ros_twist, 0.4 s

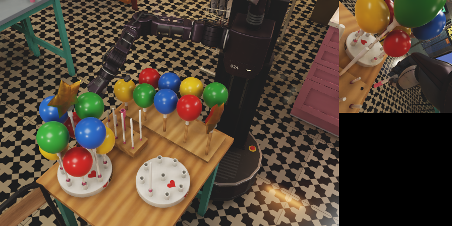R 498 -518 213, 2 -18 -98, 94 -34 8, 2, tips 13 31 104, 20 46 105, 5 45 105, -8 35 51, -18 33 47. Base. Camera 1314 43 1204, -65 -20 -74, -34 94 4

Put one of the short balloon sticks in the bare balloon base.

twist: {linear: {x: 0.033, y: 0.088, z: 0.202}, angular: {x: 0.04, y: -0.01, z: 0.28}}
gripper: {position: 0.000}
thumb: {thumb_x: 0.000, thumb_y: 0.000, thumb_z: 0.000}
index: {index_x: 0.000, index_y: 0.000, index_z: 0.000}
middle: {middle_x: 0.000, middle_y: 0.000, middle_z: 0.000}
ring: {ring_x: 0.000, ring_y: 0.000, ring_z: 0.000}
little: {little_x: 0.000, little_y: 0.000, little_z: 0.000}
cmd_vel: {linear: {x: 0.000, y: 0.000}, angular: {z: 0.000}}
